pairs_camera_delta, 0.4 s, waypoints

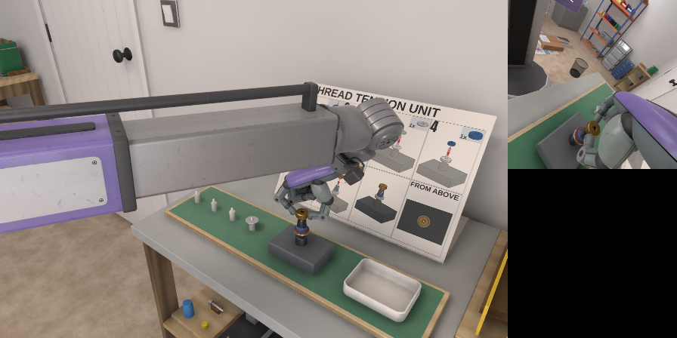R 94 93 725, 3 88 48, -92 -16 35, 5, tips 19 29 104, 18 66 105, 7 33 70, -8 29 65, -17 31 57. Base. Camera 531, -3 -88 -48

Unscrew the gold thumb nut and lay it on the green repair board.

position x=+0 y=+0 z=+0 rotation rx=-0.1 ry=+0.0 rz=+0.3 grip=+9 thumb thumb_x=-2 thumb_y=-6 thumb_z=+1 index index_x=-1 index_y=+5 index_z=+0 middle middle_x=+0 middle_y=+1 middle_z=+6 ring ring_x=+0 ring_y=+1 ring_z=+4 little little_x=+0 little_y=-1 little_z=+4 | base forward=+0 left=+0 turn_left=+0.0
